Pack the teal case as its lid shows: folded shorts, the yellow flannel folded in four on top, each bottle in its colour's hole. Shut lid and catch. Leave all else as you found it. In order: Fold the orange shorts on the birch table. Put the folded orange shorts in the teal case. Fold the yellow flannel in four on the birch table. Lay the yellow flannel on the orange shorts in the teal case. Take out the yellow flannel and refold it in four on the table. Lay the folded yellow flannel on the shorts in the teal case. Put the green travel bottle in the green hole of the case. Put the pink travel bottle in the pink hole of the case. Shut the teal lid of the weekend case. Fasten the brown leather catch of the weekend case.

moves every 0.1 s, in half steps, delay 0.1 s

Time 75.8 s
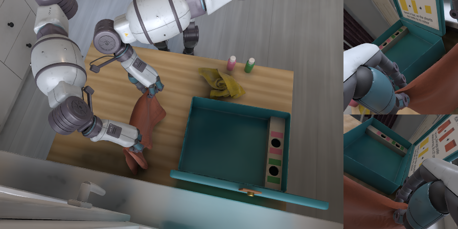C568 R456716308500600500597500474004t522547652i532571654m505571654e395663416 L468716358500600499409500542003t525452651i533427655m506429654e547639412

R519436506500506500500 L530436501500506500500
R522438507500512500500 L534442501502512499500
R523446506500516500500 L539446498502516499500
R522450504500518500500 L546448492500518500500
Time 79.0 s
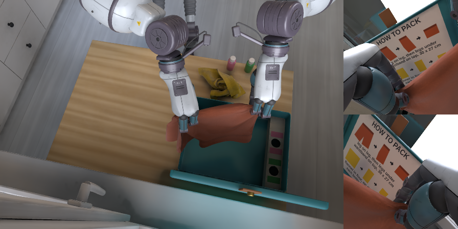C568 R503682316501600492518492402003t519547652i532570654m506571654e411616422 L553682326499600492500508600001t525450651i527426655m506432653e626636449

R539504502494526501500e559484497 L543504457494524501500
R542502503494524501500e554502490 L542502456494524501500
R541504501496524500500e549516486 L542502454492524502500
R540508500496524500500e554518486 L542508454494524501500
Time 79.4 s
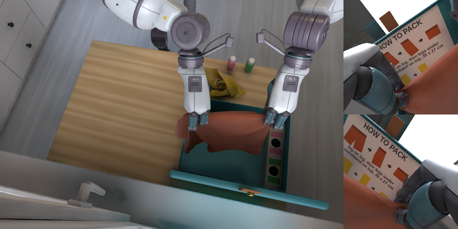C568 R512683317499599487498487401003t519547652i532570654m506571654e421614421 L563683317497599488519512597000t525450651i527426655m506432653e627640449

R540506500494524501500e560504494 L535506455494522501500
R534506501494518501500 L529506465496518500500
R523502502496514500500m501489495 L521504476496512502500t500472488
R510498502 L510500488496506502500
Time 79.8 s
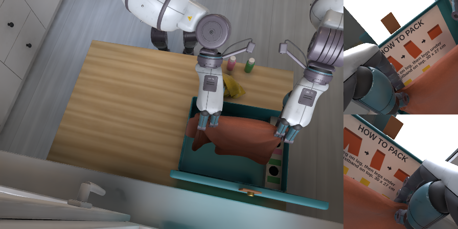C568 R520685317497599484483484403003t519547652i532570654m506571654e432616419 L571685308494599485534516593000t525450651i526426655m506432653e625645446

Lm501508496
Lt500472487i502526489
Lm500509496
Lm500509496
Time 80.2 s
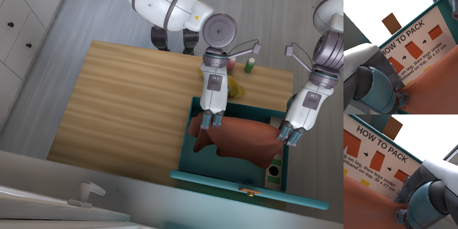C568 R522684317497599483480483404003t519547652i532570654m506571654e435617419 L572685306493598483537518591000t525449651i526426655m506431653e625647445

Li505526490
hold
hold
Li502527489
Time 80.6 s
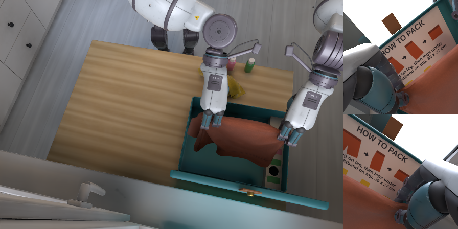C568 R522684317497599483480483404003t519547652i532570654m506571654e435617419 L572685306493598483537518591000t526449652i527426655m505432653e625647445

hold
hold
Lt497470486m501508496
Li490524490
